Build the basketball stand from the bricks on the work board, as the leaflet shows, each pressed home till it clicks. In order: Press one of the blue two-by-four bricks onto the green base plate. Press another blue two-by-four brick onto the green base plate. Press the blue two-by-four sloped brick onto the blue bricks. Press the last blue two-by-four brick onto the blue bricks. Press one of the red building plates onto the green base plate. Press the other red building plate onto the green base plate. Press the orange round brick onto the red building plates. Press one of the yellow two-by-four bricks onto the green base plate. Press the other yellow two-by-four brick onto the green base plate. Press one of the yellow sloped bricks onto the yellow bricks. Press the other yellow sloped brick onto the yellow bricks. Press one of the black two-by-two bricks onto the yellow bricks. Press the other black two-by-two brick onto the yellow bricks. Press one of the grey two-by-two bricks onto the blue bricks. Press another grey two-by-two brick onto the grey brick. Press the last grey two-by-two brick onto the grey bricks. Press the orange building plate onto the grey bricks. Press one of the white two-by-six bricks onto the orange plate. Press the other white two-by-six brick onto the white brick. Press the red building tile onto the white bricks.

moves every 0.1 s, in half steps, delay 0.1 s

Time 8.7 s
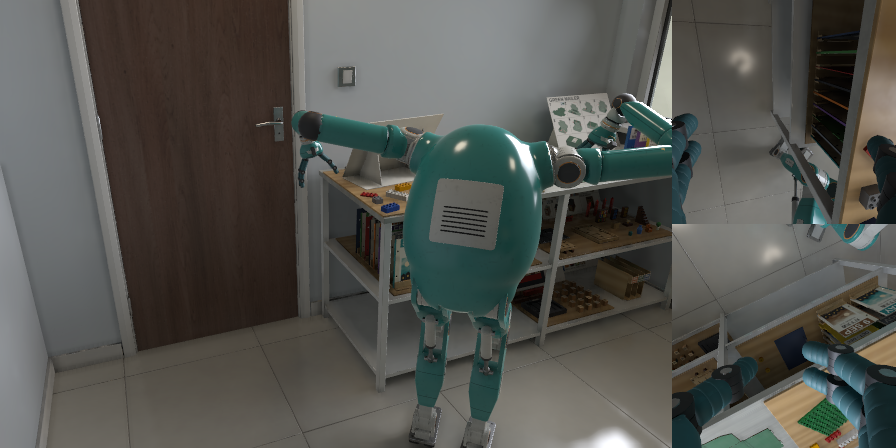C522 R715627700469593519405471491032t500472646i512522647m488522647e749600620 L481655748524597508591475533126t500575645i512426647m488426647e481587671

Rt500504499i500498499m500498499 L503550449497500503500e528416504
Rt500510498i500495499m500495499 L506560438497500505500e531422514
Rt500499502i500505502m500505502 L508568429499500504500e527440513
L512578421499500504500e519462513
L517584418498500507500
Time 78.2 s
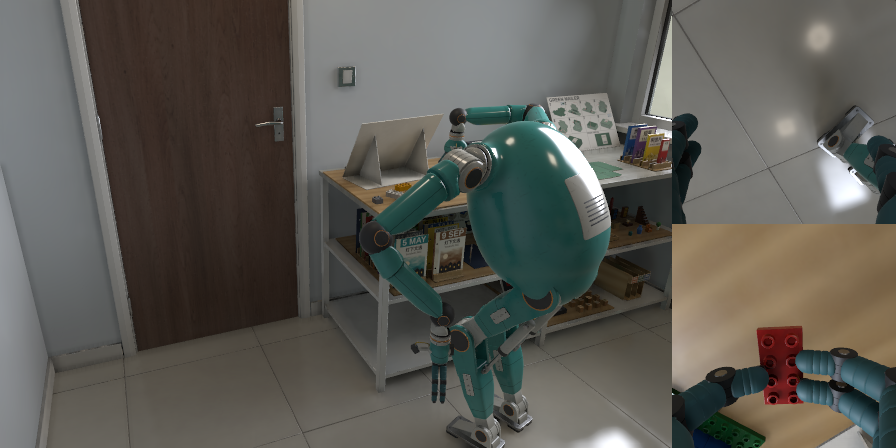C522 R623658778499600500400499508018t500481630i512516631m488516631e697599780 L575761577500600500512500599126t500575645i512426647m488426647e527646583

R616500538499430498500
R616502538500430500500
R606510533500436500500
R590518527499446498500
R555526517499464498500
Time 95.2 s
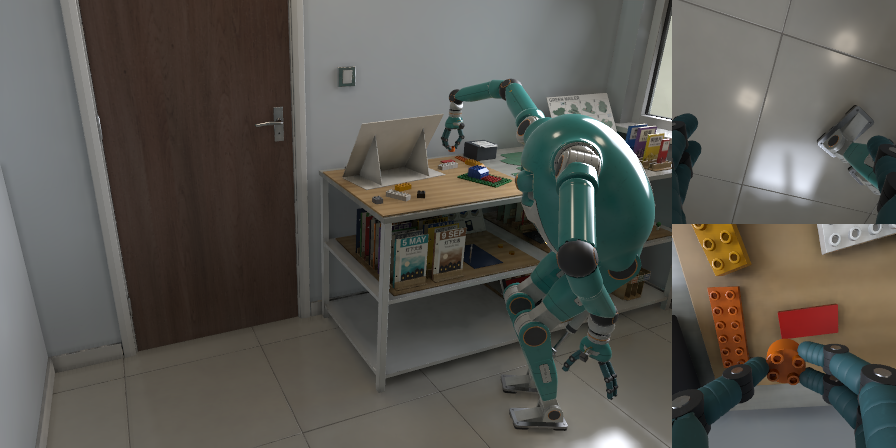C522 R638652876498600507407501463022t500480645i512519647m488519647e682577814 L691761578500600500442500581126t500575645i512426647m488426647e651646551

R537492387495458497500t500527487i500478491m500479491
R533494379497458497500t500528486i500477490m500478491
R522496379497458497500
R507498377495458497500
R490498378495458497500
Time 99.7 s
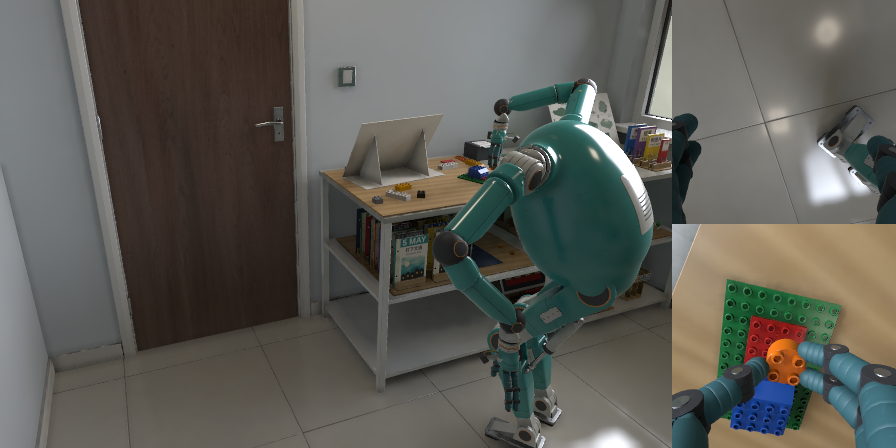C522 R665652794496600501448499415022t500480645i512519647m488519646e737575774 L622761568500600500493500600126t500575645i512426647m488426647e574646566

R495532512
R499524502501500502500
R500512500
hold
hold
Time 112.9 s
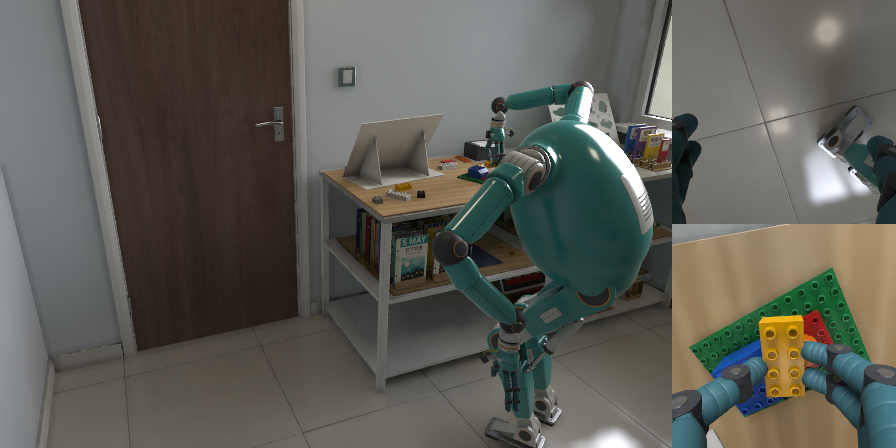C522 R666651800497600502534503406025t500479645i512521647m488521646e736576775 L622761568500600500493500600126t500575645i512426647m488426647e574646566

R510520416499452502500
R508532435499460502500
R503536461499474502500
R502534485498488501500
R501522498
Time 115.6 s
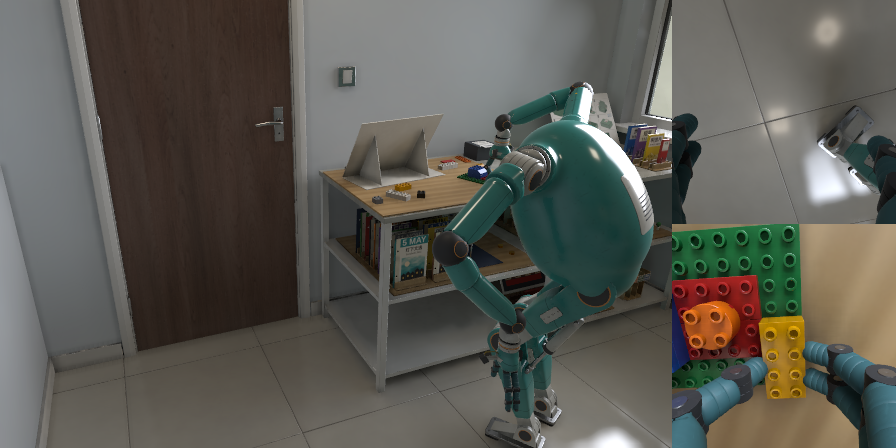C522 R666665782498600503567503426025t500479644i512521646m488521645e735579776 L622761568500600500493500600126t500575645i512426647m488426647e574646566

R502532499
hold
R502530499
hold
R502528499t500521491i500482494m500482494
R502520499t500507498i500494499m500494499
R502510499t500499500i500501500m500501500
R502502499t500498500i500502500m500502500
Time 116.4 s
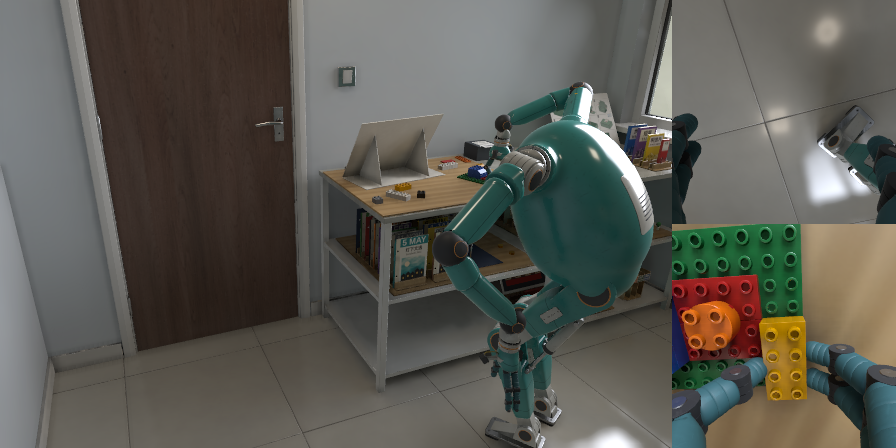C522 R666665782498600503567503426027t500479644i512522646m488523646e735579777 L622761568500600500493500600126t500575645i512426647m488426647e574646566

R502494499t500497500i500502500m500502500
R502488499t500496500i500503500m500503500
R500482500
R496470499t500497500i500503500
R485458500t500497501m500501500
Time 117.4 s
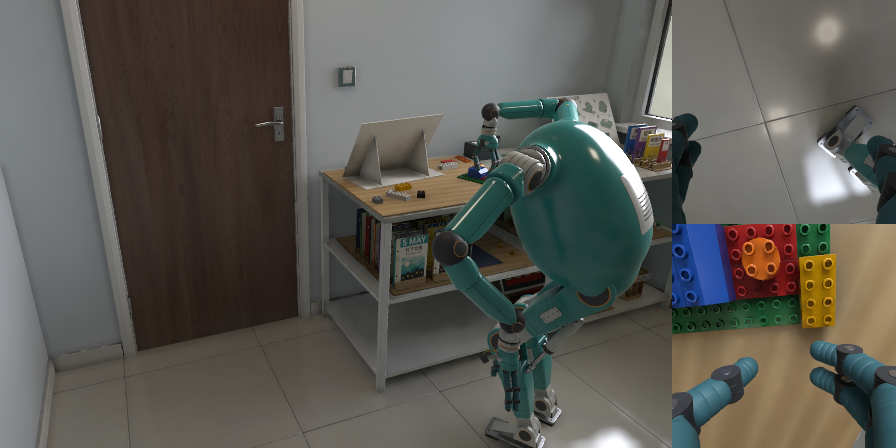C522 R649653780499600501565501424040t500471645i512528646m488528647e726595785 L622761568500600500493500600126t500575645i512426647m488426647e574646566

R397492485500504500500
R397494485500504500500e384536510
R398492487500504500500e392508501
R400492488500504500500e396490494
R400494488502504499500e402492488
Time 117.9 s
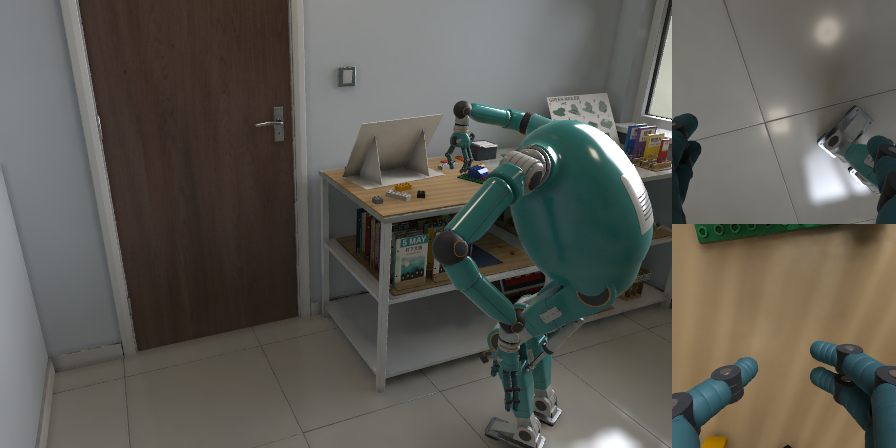C522 R621650777500600500562500422040t500471645i512528646m488528647e695610791 L622761568500600500493500600126t500575645i512426647m488426647e574646566

R400494486502504501500e402488481
R400494486501504502500e407484476
R400492488e405488468
R400492488501504502500e407492461
R400496488
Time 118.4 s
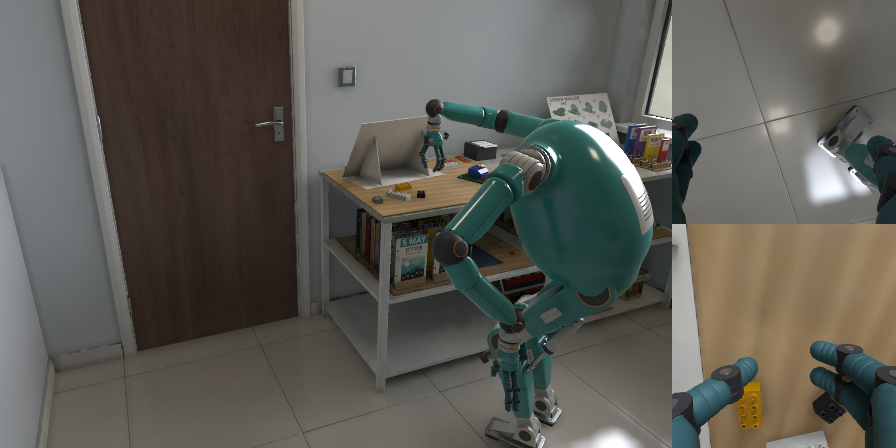C522 R593648774500600500560500420040t500471645i512528646m488528647e667607785 L622761568500600500493500600126t500575645i512426647m488426647e574646566

R402502488500504500500
R413512489
R428520490501502502500
R459528496
R487532500
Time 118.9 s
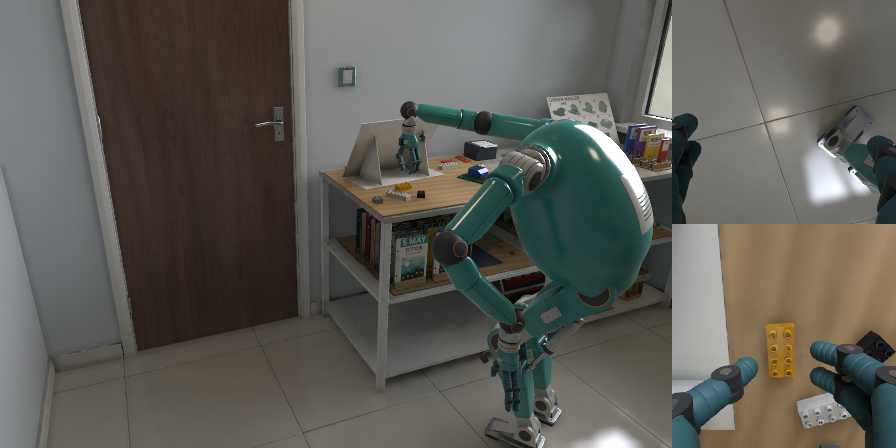C522 R570651771500600500557499418040t500471645i512528646m488528647e644605771 L622761568500600500493500600126t500575645i512426647m488426647e574646566

R501522502
hold
R500502500
hold
hold
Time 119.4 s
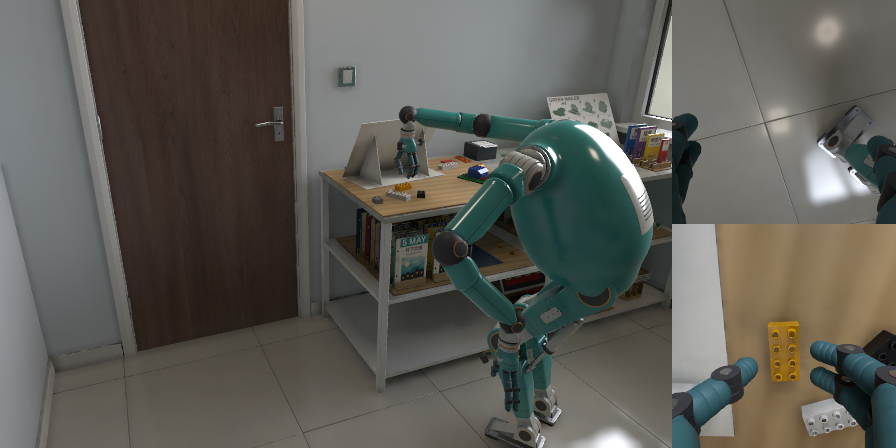C522 R570654771500600500557500418040t500471645i512528646m488528647e643608770 L622761568500600500493500600126t500575645i512426647m488426647e574646566

hold
R498518499500502500500t500497500i500503500m500503500
R497536497
R497542497i500502500
R498536499
R500530500
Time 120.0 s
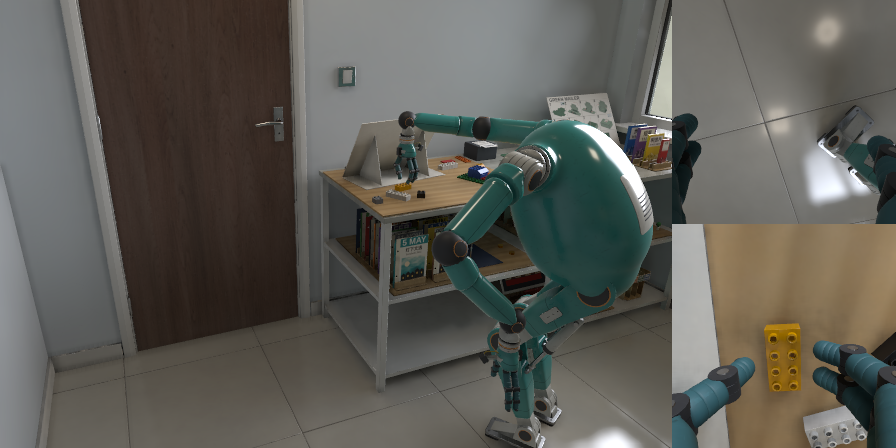C522 R569660771500600500556500417045t500468645i512531646m488531647e643611769 L622761568500600500493500600126t500575645i512426647m488426647e574646566

R502520499
R500510500
hold
hold
hold
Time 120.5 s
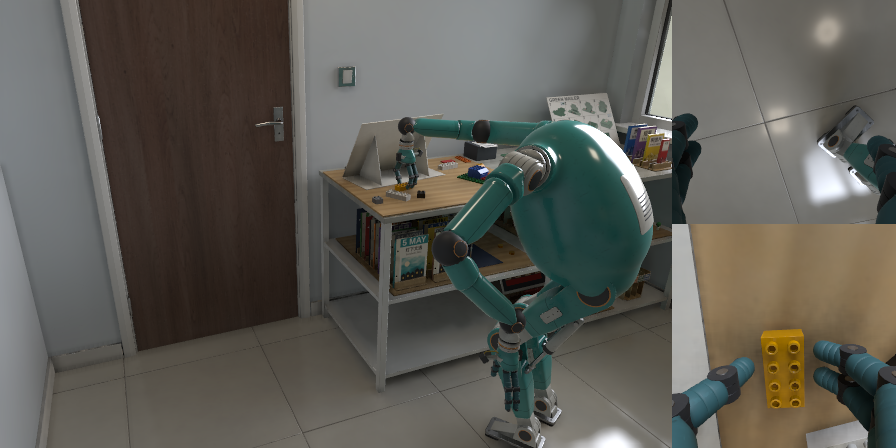C522 R569665771500600500556500417045t500468645i512531646m488531647e643613769 L622761568500600500493500600126t500575645i512426647m488426647e574646566

Rt500504500i500495500m500495500
hold
Rt500504500i500495500m500495500
Rt500504500i500495500m500495500
Rt500504500i500495500m500495500
Rt500504500i500495500m500495500
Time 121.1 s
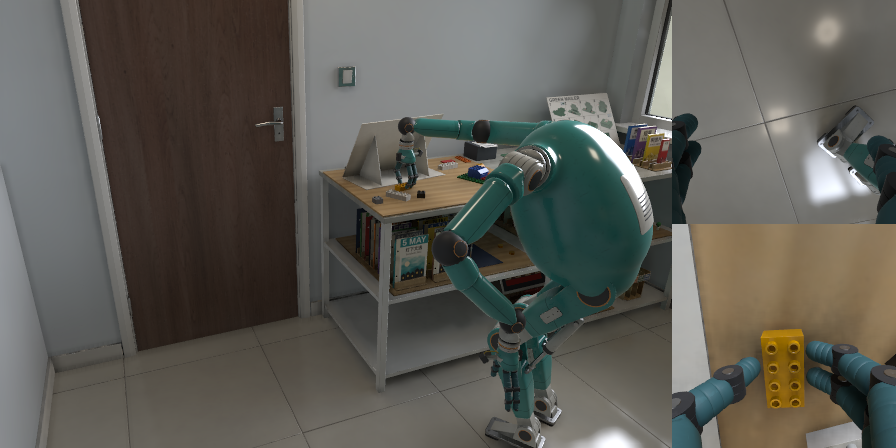C522 R569665771500600500556500417033t500474645i512524646m488524647e643613769 L622761568500600500493500600126t500575645i512426647m488426647e574646566

Rt500504500i500495500m500495500
Rt500499500i500500501m500494500
Rt500510497i500493498m500492497
R501500502t500521492i500484494m500485494
R501488502t500530486i500478491m500479491
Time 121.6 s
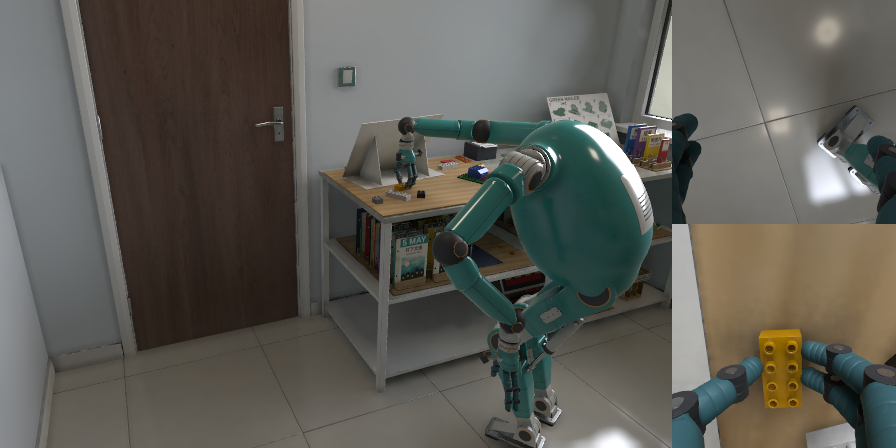C522 R569665771500600500556500417027t500476645i512520647m488520647e643613769 L622761568500600500493500600126t500575645i512426647m488426647e574646566

R504474501m500479491
R518460503t500529487i500478491m500478491
R536454508499498498500t500528487
R570464517e563484550
R599478522500496500500e595492565
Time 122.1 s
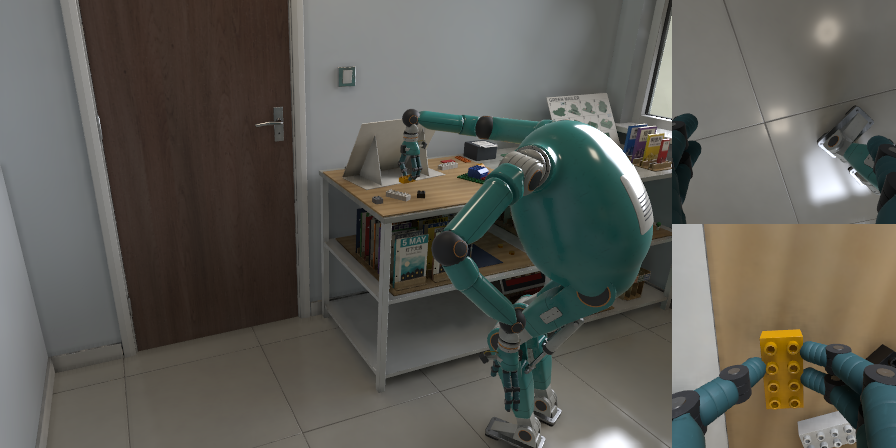C522 R575656772500600500557500418025t500478644i512520646m488520646e647610773 L622761568500600500493500600126t500575645i512426647m488426647e574646566

R614490526e609500563
R616494526498496501500e614500553
R616498526498494499500e615496543
R616498526e617488534
R618500525499496498500e616482524
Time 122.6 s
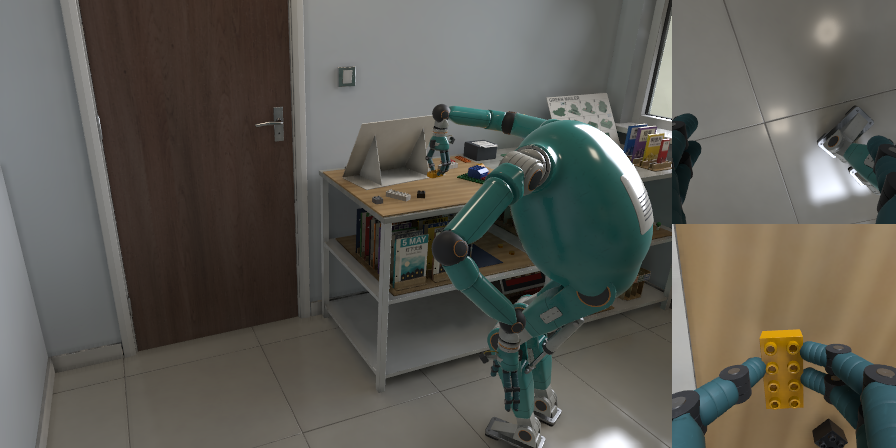C522 R606654779499600501560501420025t500478644i512520646m488520646e676609788 L622761568500600500493500600126t500575645i512426647m488426647e574646566

R618500525499494498500e621476514
R616498526498494501500e622468503
R614498526498496501500e625456492
R616498526499496498500e619444479
R616498526499496498500
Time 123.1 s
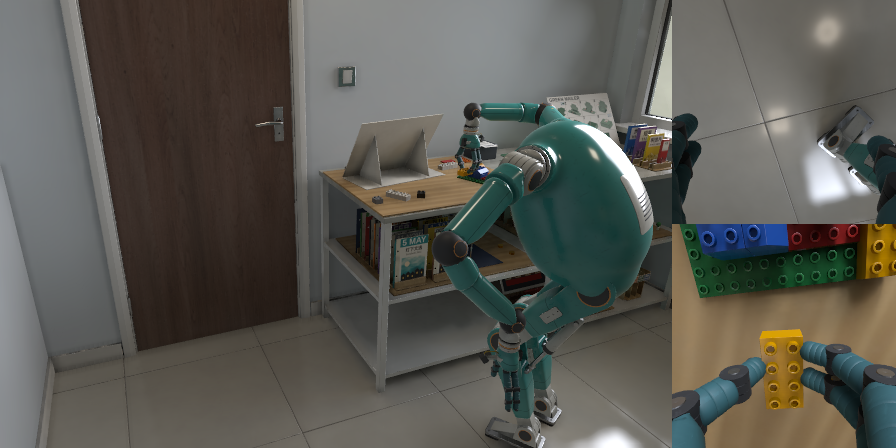C522 R638654785499600501563502423025t500478644i512520646m488520646e709601790 L622761568500600500493500600126t500575645i512426647m488426647e574646566

R616500526498496499500
R616498524498494501500
R616500524
R614504524499496498500
R601512522499496498500e548442437
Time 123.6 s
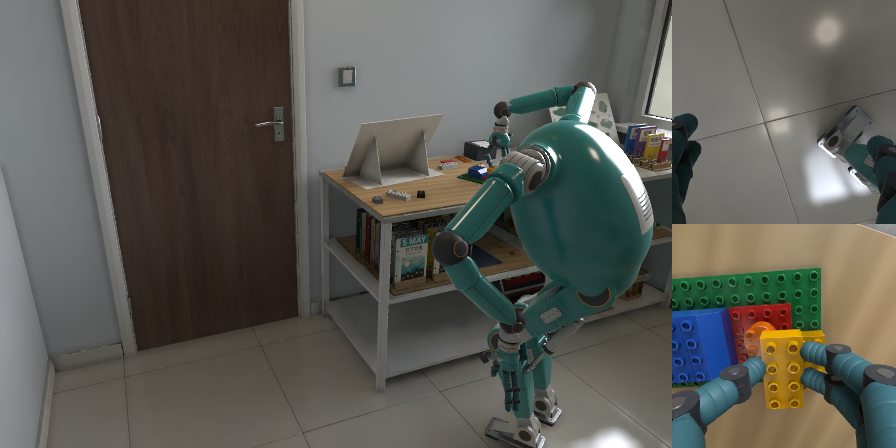C522 R670654791499600500566501425025t500478644i512520646m488520646e738578775 L622761568500600500493500600126t500575645i512426647m488426647e574646566

R579522518500496500500
R545528510
R518530503
R502520501
hold
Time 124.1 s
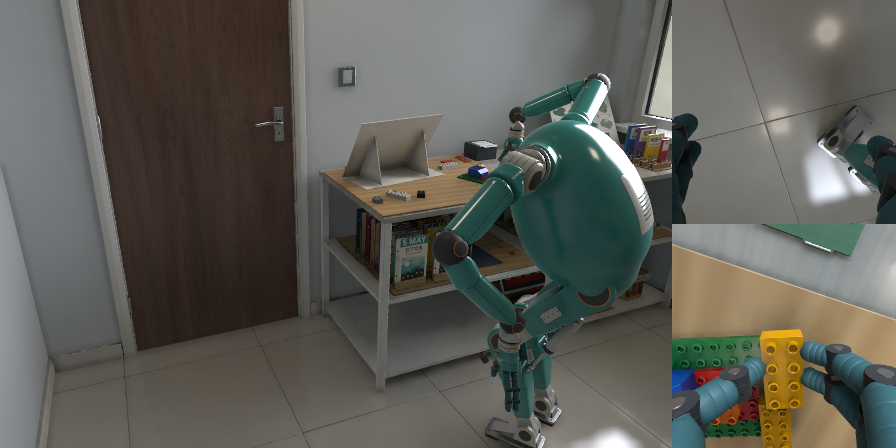C522 R684660794499600500568501427025t500478644i512520646m488520646e745569765 L622761568500600500493500600126t500575645i512426647m488426647e574646566

hold
hold
R489504499499500498500
R479510498499500496500
R481510499501500496500
R488508502
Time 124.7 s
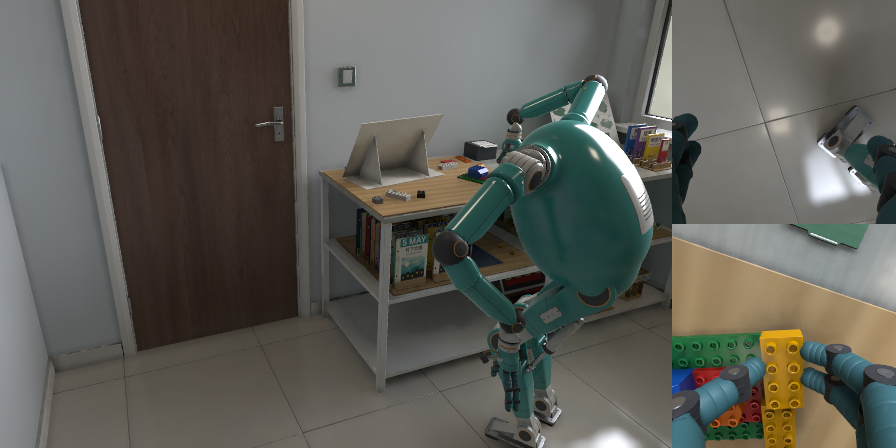C522 R682662794500600500568500427025t500478644i512520646m488520646e743571768 L622761568500600500493500600126t500575645i512426647m488426647e574646566

R494506500499500498500
R498506499
R500504500
R500502500
hold
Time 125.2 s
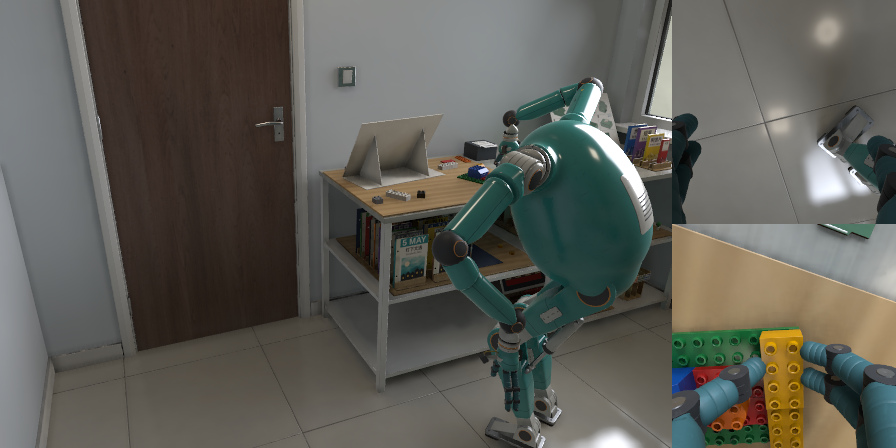C522 R680663794502600500568499427025t500478644i512520646m488520646e741574770 L622761568500600500493500600126t500575645i512426647m488426647e574646566

hold
R500506500
R500512500
R499516498t500527488m500477490
R499520498
R501524498
R499526498
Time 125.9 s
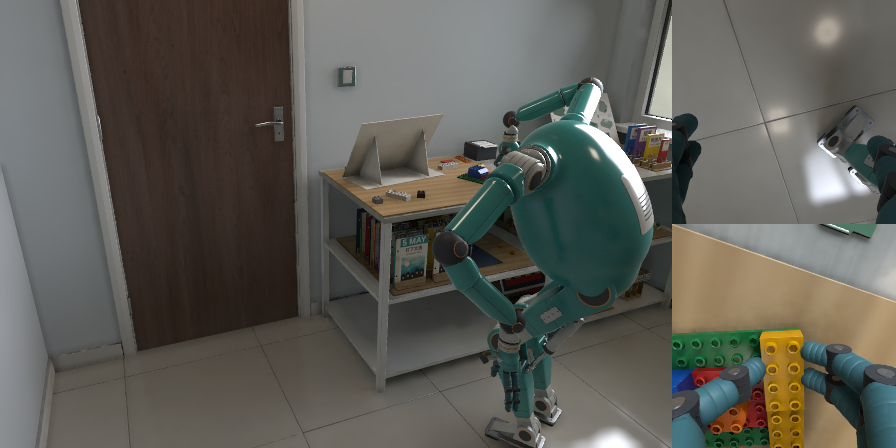C522 R680664794502600501568499427025t500478644i512520646m488520646e741574771 L622761568500600500493500600126t500575645i512426647m488426647e574646566

R501528498
R501532498
R501532498
hold
hold
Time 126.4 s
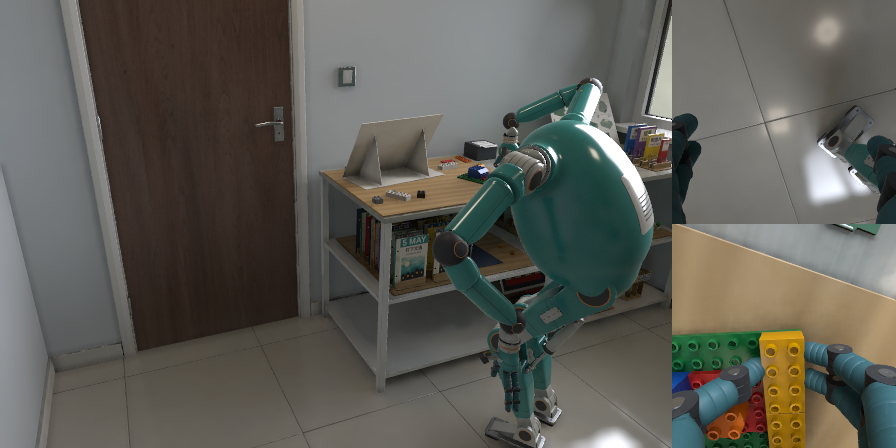C522 R680665794501600501568500427025t500478644i512520645m488520645e741574771 L622761568500600500493500600126t500575645i512426647m488426647e574646566

R502516499t500514495i500488497m500488497
R502506499t500501500i500499500m500499500
R500500500t500499500i500501500m500501500
R500494500t500498500i500503500m500503500
R500488500t500497500i500503500m500503500
R500482500t500494500i500508500m500507500
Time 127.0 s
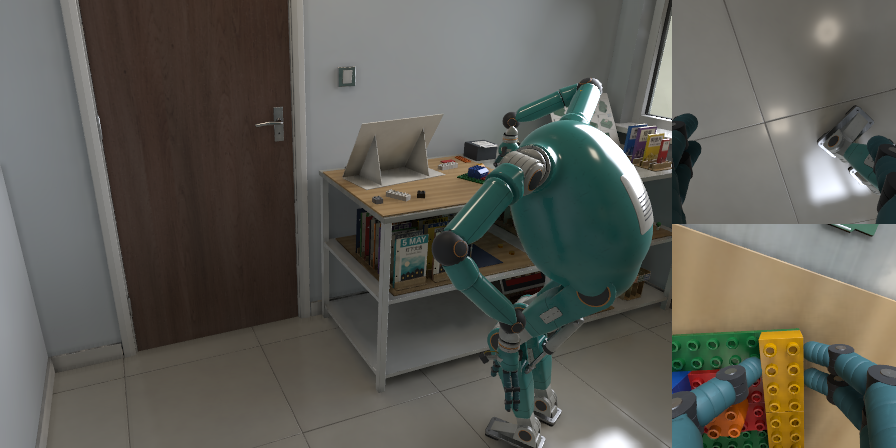C522 R680665794502600500568499427030t500475644i512522646m488522646e741574771 L622761568500600500493500600126t500575645i512426647m488426647e574646566

R502466501502504499500t500494501m500507501
R507448504502510499500t500496501
R523432508500520500500
R541422513500530500500m500502500
R553414515501538502500
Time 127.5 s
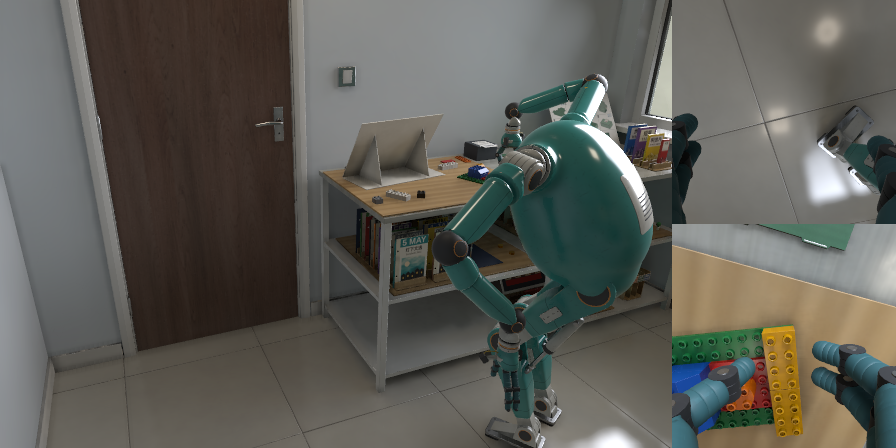C522 R682653795502600501562499421044t500469645i512530646m488529647e744569765 L622761568500600500493500600126t500575645i512426647m488426647e574646566

R560414518501540502500
R562414519500540500500e533486450
R562414519500540500500e538512466
R563416521500540500500e539526476
R565418520500538500500e528520481
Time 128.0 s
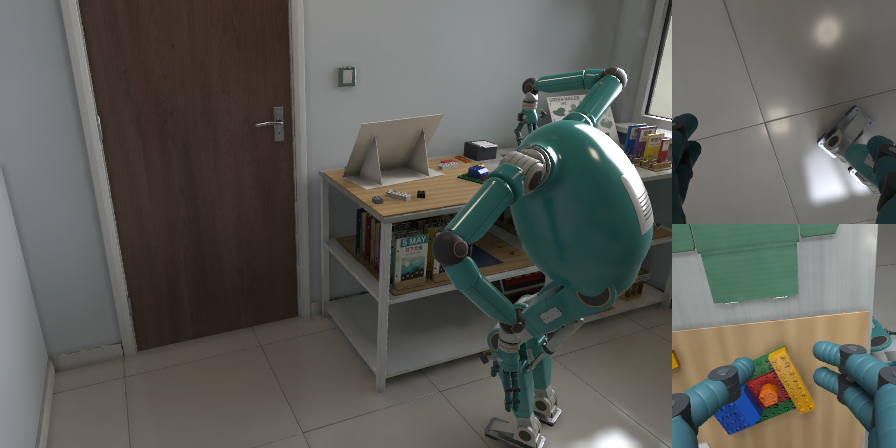C522 R698629799500600501529501404045t500469645i512530646m488531646e753563751 L622761568500600500493500600126t500575645i512426647m488426647e574646566

R558426518499536498500e514502483
R548434515499532498500
R537452512500524500500
R525468507500514500500
R512484505499508498500
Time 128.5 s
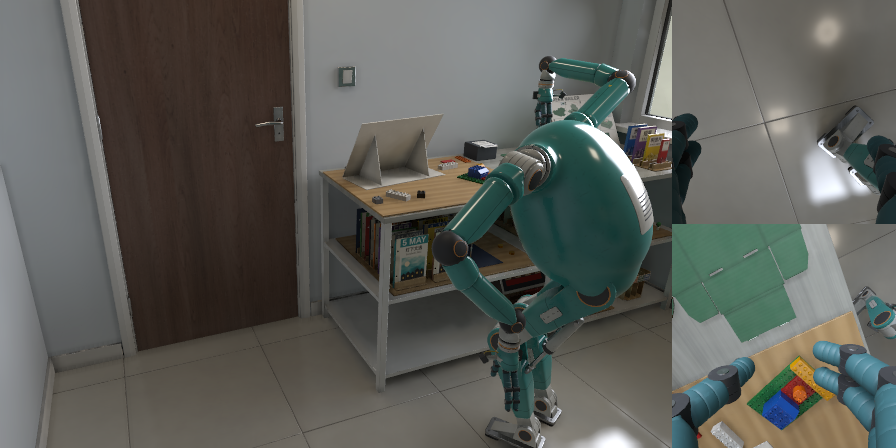C522 R713610803499600500498500400045t500469645i512530646m488531646e758564746 L622761568500600500493500600126t500575645i512426647m488426647e574646566

R502496501
R500500500500500500500
R500500500
hold
R500490500e502496501 L499492502e505486490
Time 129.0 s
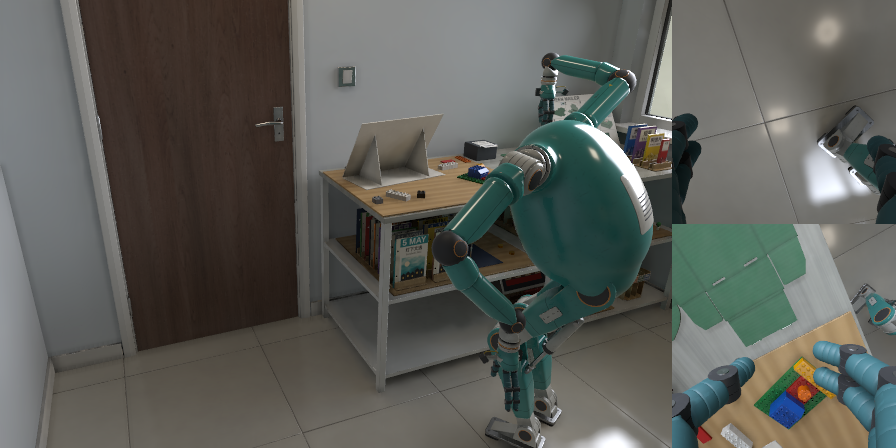C522 R715608804500600500495500400045t500469645i512530646m488531646e758564745 L622761568500600500493500600126t500575645i512426647m488426647e574646566

R500474500e507486504 L495476504501500502500e513466479
R502458499502500501500e510472505 L492460502e515448475
R502446499e509464503 L495450504e515438475
R502446499501500502500e508462506 L497450503502500501500e515440479
R502454499e508460506 L499454502e516446483
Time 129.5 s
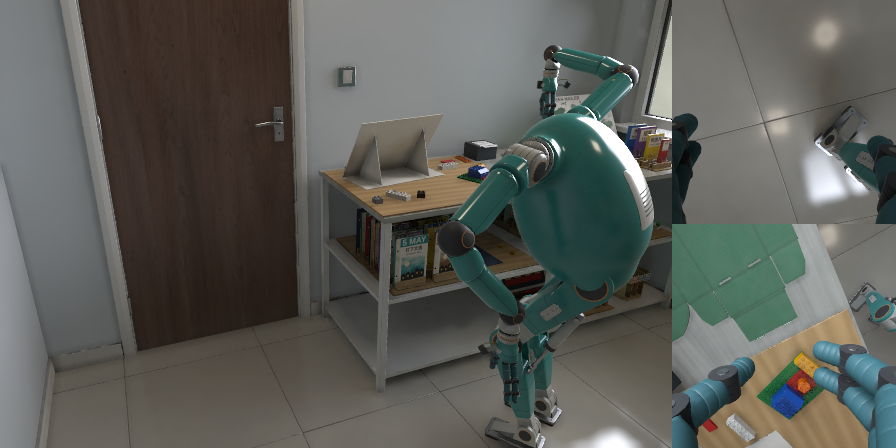C522 R715599804499600501495501400045t500469645i512530646m488531646e759559746 L621753569499600500493499600126t500575645i512426647m488426647e577636561

R499462498e508460506 L498462501e515452487
R499464498e508460506 L500464500e516454489
R498464501e509458508 L506462498499500498500e519454486
R499476502499500498500e507458510 L509470495e521460487
R497494503499500496500e501472510 L510486493497500497500e518478490
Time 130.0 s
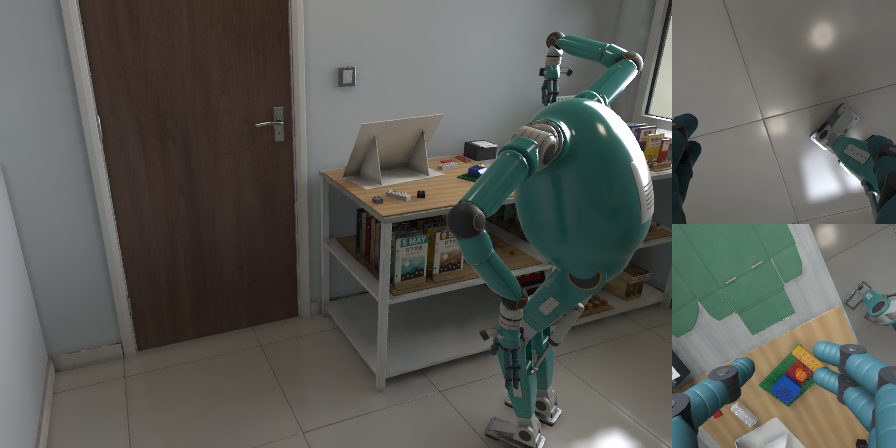C522 R715588803498600501495501400045t500469645i512530646m488531646e762548748 L621742569499600502493498600126t500575645i512426647m488426647e581622557

R497504503 L508498493
R496504501 L505500496
hold
hold
hold
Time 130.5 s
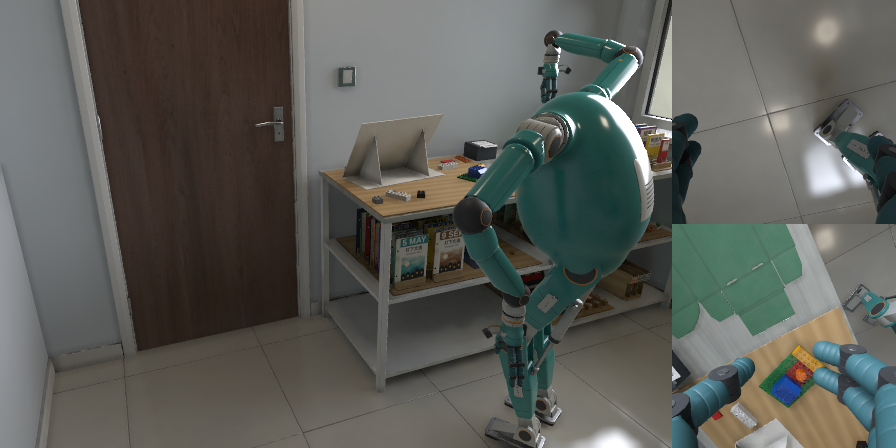C522 R714587804500600500495500400045t500469645i512530646m488531646e762544749 L622740568500600500493500600126t500575645i512426647m488426647e584619556

B501501500
B502503499
B503505499
B505507499
B506510498
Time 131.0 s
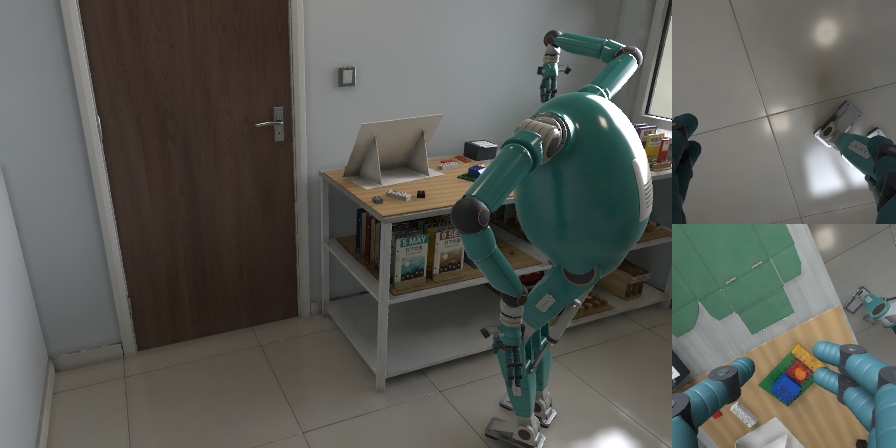C522 R713587803500600500495500400045t500469645i512530646m488531646e761544749 L620740568500600500493500600126t500575645i512426647m488426647e582619555

B508512497
B509514497
B511516497
B512518496
B513520496
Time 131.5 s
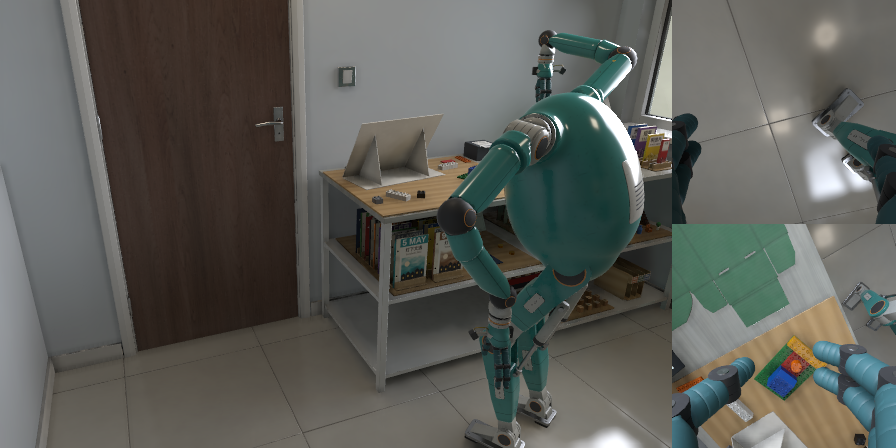C522 R706587800500600500494500400045t500469645i512530646m488531646e754544745 L611740565500600500495500600126t500575645i512426647m488426647e573619554

B514522496
B516524495
B517526494
B519527494
B519528494
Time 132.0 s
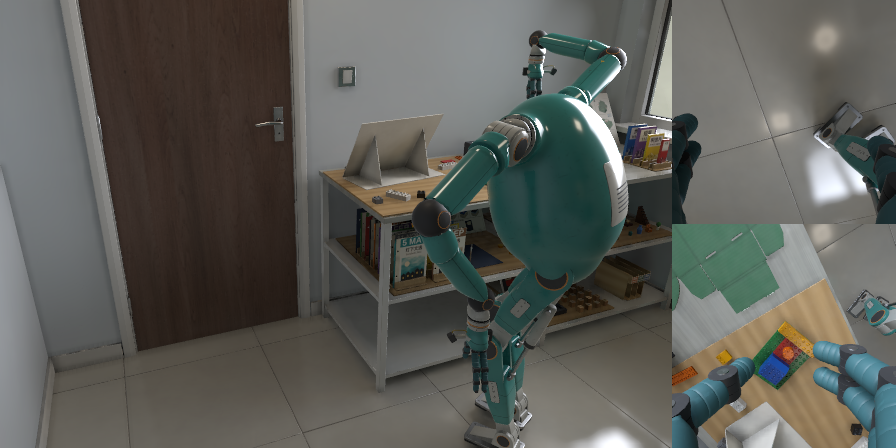C522 R695587794500600500492500400045t500469645i512530646m488531646e742544739 L595740562500600500496500600126t500575645i512426647m488426647e558619551

B520530494
B521532494
B522534493
B523535492
B524535492
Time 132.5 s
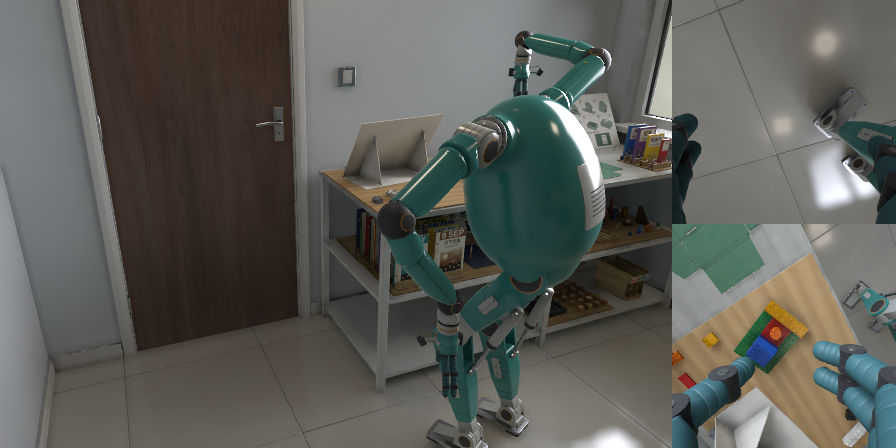C522 R678587787500600500489500401045t500469645i512530646m488531646e724544731 L573740557500600500499500600126t500575645i512426647m488426647e536619547

B525536493
B525537493
B525538492
B526539492
B526539492
